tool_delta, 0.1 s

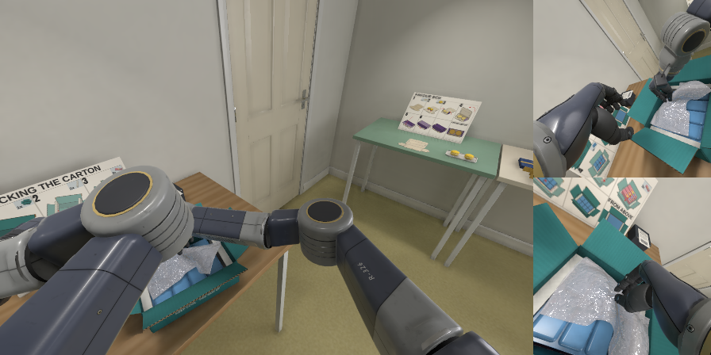R -263 551 449, -2 100 2, -57 -2 82, 0, tips 15 38 124, 22 54 127, 3 53 126, -12 47 122, -28 49 110. L -386 383 308, 6 91 42, -13 42 -90, 45, tips 15 -17 124, 21 -77 125, 4 -77 125, -13 -77 121, -28 -79 110. Base. Head -11 33. Camera 683, 0 55 84, 100 0 0

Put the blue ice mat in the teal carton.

R500490524500500500500t502522491i498485494m501493497r500500500 L500500499500500500499t500500500i500501500m500500500r500500500l500501500 B500500500
